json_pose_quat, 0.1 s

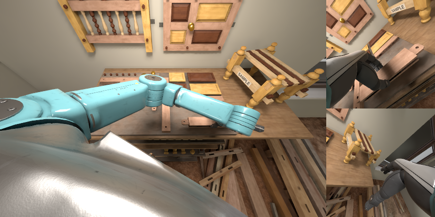R 471 -423 286, 21 -2 -98, 97 -10 21, 96, tips 15 -12 123, 21 106 124, 4 106 125. L 437 -41 109, 0 0 -100, -87 -49 0, 39, tips 15 -20 124, 20 -74 125, 4 -74 125. Base. Head 30 55. Camera 107 35 567, 50 28 -82, 49 -87 0
{"right": {"position": [0.471, -0.423, 0.286], "rotation": [0.078, 0.737, 0.667, 0.071], "gripper": 0.096, "thumb": [0.015, -0.012, 0.123], "index": [0.021, 0.106, 0.124], "middle": [0.004, 0.106, 0.125]}, "left": {"position": [0.437, -0.041, 0.109], "rotation": [0.000, 0.865, -0.503, 0.002], "gripper": 0.039, "thumb": [0.015, -0.020, 0.124], "index": [0.020, -0.074, 0.125], "middle": [0.004, -0.074, 0.125]}, "base": [0.000, 0.000, 0.000], "head": [0.515, 0.961]}

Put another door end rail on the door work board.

{"left": {"position": [0.437, -0.041, 0.113], "rotation": [0.000, 0.865, -0.502, 0.001], "gripper": 0.024, "thumb": [0.018, -0.052, 0.114], "index": [0.020, -0.053, 0.120], "middle": [0.005, -0.062, 0.122]}}
